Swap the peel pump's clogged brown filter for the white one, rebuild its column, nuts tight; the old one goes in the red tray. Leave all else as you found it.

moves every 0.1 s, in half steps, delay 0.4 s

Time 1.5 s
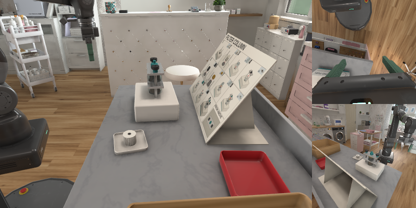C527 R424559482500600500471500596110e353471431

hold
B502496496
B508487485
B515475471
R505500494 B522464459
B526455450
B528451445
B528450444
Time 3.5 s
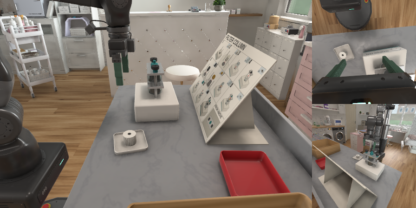C527 R469559415500600500502500600110e386471389

R502454501500498500500
R514432506500494500500
R527422513500490500500
R546436522500482500500
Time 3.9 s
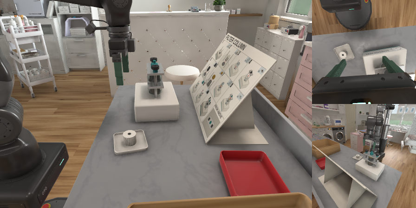C527 R470558415500600500502500600110e386471389

R562458532500476500460
R578484539500472500460
R583504540500468500460
R563518529500476500500
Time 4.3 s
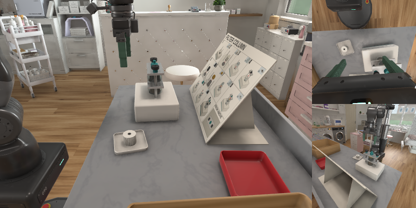C527 R474543417500600500496500600110e386471389

R534522517500486500460
R512512507499494498460
R502504501499498498472
hold
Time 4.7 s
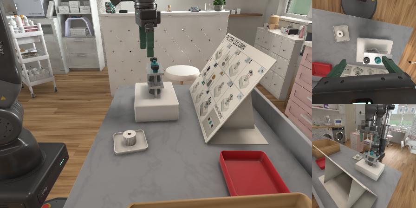C527 R491540425500600500474500597098e401474397

hold
hold
hold
hold
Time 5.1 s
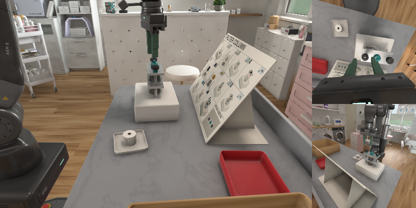C527 R494543427500600499470501595042e406475400

R498498499
R497496497
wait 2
R498500499
hold
R498500501
R503512503
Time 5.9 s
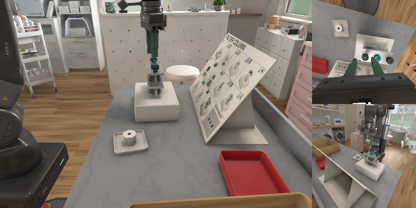C527 R494543427500600500470501595042e406475400

R508526506
R508538506
R507544504
R502540501
R500530500
R498516499502500499500
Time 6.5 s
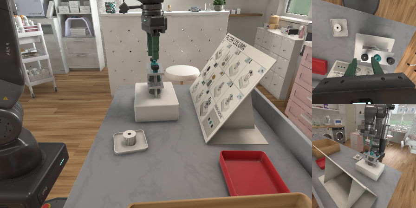C527 R495546428500600499470501595042e407475400

hold
hold
R498496499500500500460
R499498498500500500460
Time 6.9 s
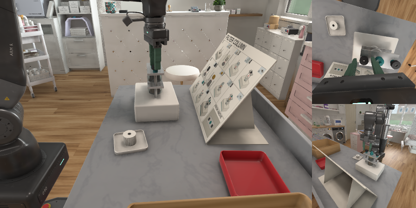C527 R496555428500600499470501595042e410476402

R500498500500500500460
hold
R498498499500500500472
hold
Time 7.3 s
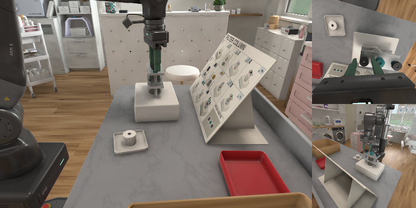C527 R496555428500600500470500595042e409476402

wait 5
R498498499500452500500
R498498499500402500500
R498498499500386500500
R498498499500386500500
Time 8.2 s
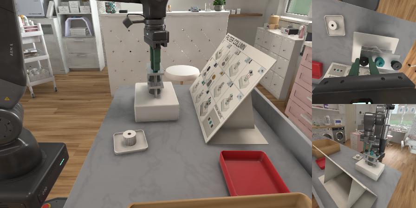C527 R496555428500600500470500595026e410476402

R498498499500384500500
R498498499500384500500
R498498499500386500500
R498498499501386502500
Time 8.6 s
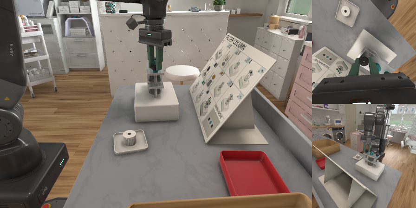C527 R496555428500600500422500563026e410476402

R498498499501384502500
R498498499500384500500
R498498499500386500500
R498498499501386502500
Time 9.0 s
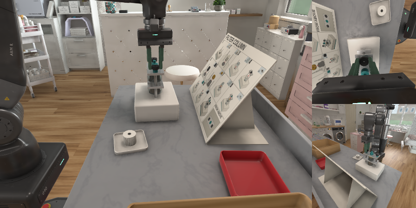C527 R496555428500600500402500480026e409476402

R498498499501386502500
R498498499500392500511
R498498499500434500500
R498498499500478500500
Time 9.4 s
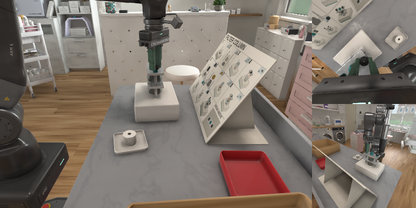C527 R496555428500600500463500407026e410476402

hold
hold
hold
R498500499500550500500
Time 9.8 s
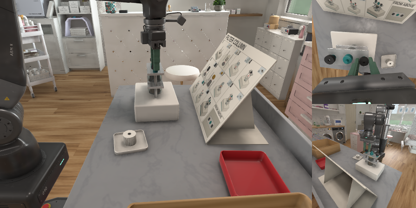C527 R496555428500600500523500403037e410476402

R498500499500600500500
R498498499500616500500
R498498499500616500500
R499498498500616500500
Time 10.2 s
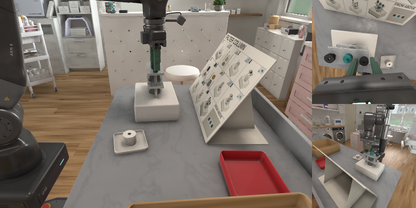C527 R496555428500600500520500402037e410476402

R499498498500616500500
R498498499500616500500
R498500499500616500500
R498500499498616501500
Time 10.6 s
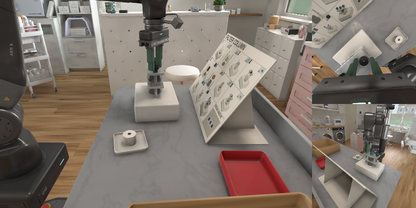C527 R496555428500600500437500422037e410476402

R498498499498618501500
R498498501499618498500
R499498498499616498500
R499498498500616500500
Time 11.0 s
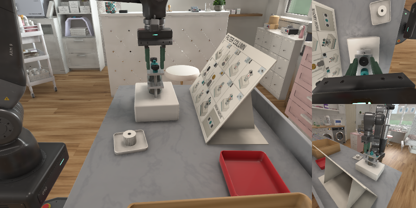C527 R496555428500600500400500501037e409476401

R499498498500616500500
R498500499500616500500
R498500499502616499500
R498498499502616499500
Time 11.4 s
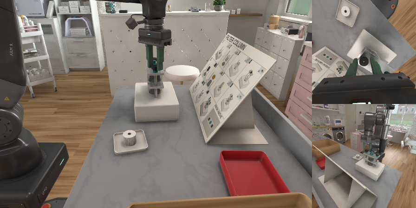C527 R496555428500600500448500585037e410476402

R498498499500616500500
R498498499500618500500
R498498499500618500500
R499498498500616500500
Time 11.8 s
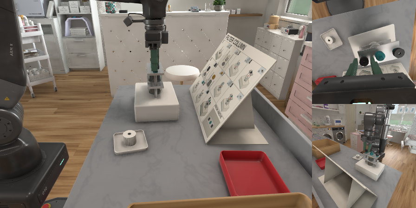C527 R496555428500600500523500597037e410476402

R500500500499616498500
R498500499499616498500
R498498499500616500500
R498498499500616500500
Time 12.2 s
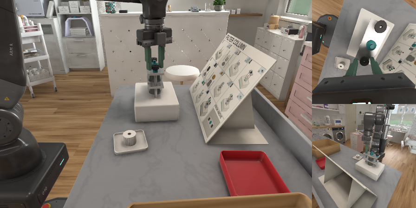C527 R496555428500600500595500532037e410476402

R498500499500608500463
R498498499500568500500
hold
hold
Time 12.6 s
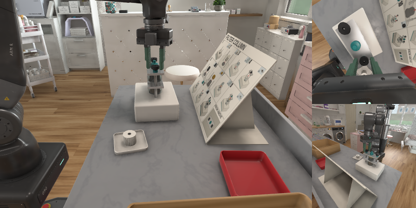C527 R496555428500600500590500456037e410476402

hold
hold
hold
hold
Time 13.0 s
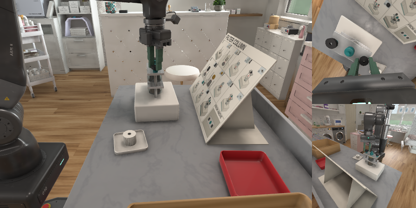C527 R496555428500600500565500424027e410476402

R498500499500450500500
R498500499500400500500
R498500499500386500500
R498500501500384500500
R498500501500384500500
R498500501500384500500
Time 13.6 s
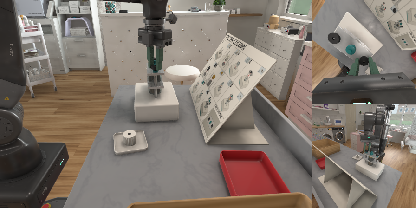C527 R496555428500600500583500444027e410476402

R498500499500382500500
R498500499501382502500
R496498499501384502500
R496498499501384502500
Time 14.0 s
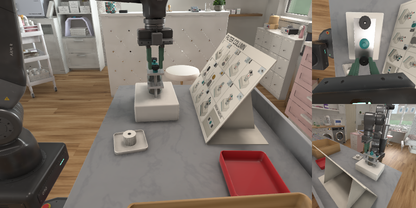C527 R496555428500600500596500528027e410476402

R496500499501384502500
R496500499501384502500
R496500499501384502500
R495500497500382500500
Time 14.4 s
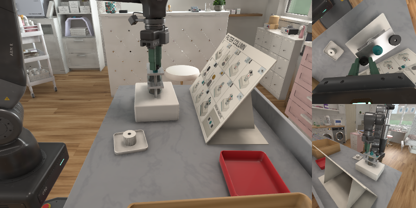C527 R496555428500600500537500593027e409476402

R495500497500382500500
R495500497499384502500
R497500497498384501500
R497500497500384500500
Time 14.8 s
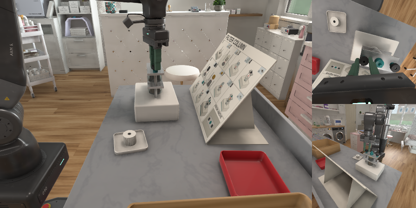C527 R496555429501600500451500587027e409476402

R497500497500384500500
R497500497500384500500
R497500497500384500500
R497500497500382500500
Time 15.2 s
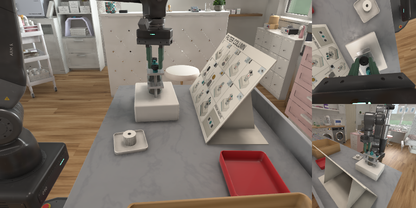C527 R496555429500600500401500516027e409476402

R499498496500382500500
R499498496500384500500
R499500498500384500500
R499500498500392500510
